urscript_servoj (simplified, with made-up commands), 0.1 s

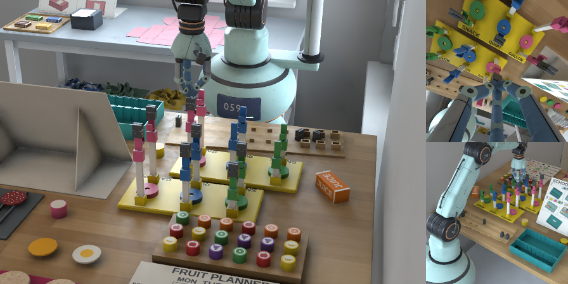R joints 2 31 68 -1 75 89, 579 -29 242, -1 -2 -100, -3 -100 2, 0, tips 0 -6 147, 5 4 147, -6 4 147. Torso joints 290. Base. Camera 1990 338 862, -87 -19 -46, -22 98 1
servoj([0.0416, 0.5366, 1.1861, -0.0147, 1.3041, 1.5603])
rq_move(255)
set_thumb([0.000, -0.006, 0.147])
set_index([0.005, 0.004, 0.147])
set_middle([-0.006, 0.004, 0.147])
set_torso([0.290])
set_base([0.000, 0.000, 0.0000])

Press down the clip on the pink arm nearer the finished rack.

servoj([0.0415, 0.5362, 1.1732, -0.0153, 1.3180, 1.5603])
rq_move(250)
set_thumb([0.000, 0.007, 0.140])
set_index([-0.010, -0.006, 0.137])
set_middle([0.008, -0.005, 0.137])
set_base([0.000, 0.000, 0.0002])
